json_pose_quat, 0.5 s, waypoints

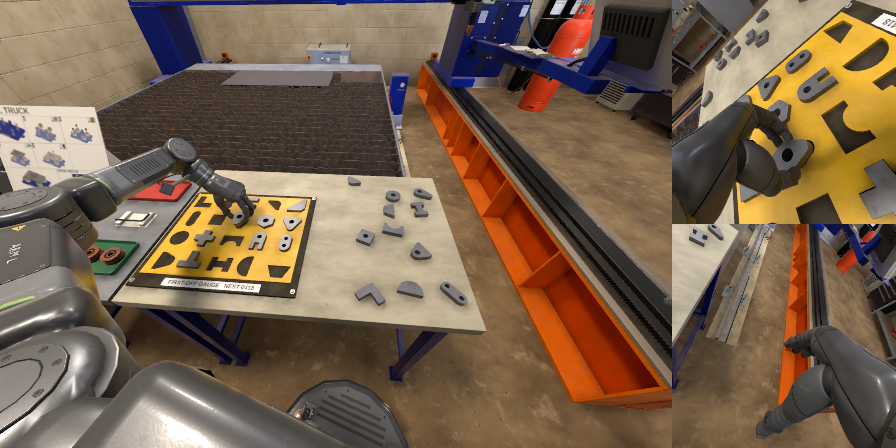R 332 -399 1063, 0 0 -100, 100 0 0, 96, tips 15 -12 123, 21 106 124, 4 106 125, -13 107 122, -28 104 102. L 448 494 897, 0 0 -100, -27 96 0, 33, tips 15 -23 124, 24 -71 125, 6 -71 125, -10 -42 56, -22 -42 51. Base. Head 20 45. Camera 84 29 1391, 64 24 -73, 34 -94 -1
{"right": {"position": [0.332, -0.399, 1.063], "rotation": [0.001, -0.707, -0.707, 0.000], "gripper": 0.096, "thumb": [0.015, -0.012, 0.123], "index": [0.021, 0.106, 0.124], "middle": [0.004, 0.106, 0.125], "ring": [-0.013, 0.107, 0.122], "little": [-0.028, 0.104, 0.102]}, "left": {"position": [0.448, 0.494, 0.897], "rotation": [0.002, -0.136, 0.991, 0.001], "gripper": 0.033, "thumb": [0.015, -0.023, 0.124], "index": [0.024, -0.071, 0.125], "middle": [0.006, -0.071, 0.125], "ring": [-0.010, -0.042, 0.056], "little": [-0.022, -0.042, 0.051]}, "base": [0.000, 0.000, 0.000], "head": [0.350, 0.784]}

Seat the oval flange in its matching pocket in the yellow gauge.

{"right": {"position": [0.332, -0.400, 1.062]}, "left": {"position": [0.449, 0.492, 0.898], "rotation": [0.002, -0.135, 0.991, 0.001], "gripper": 0.019, "thumb": [0.016, -0.038, 0.120], "index": [0.023, -0.063, 0.123], "middle": [0.006, -0.064, 0.123], "ring": [-0.010, -0.041, 0.057], "little": [-0.021, -0.041, 0.052]}}
